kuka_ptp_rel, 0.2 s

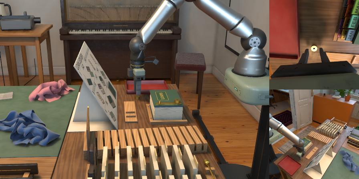R joints 17 50 31 94 -33 45 19, 597 47 42, 0 0 -100, -17 98 0, 37. Torso joints 525. Base. Camera 689 1434 575, -5 -93 -35, -100 6 1

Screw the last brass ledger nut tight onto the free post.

PTP_REL {A1 -0.50, A2 1.15, A3 -0.78, A4 0.02, A5 -0.59, A6 -1.26, A7 0.44}
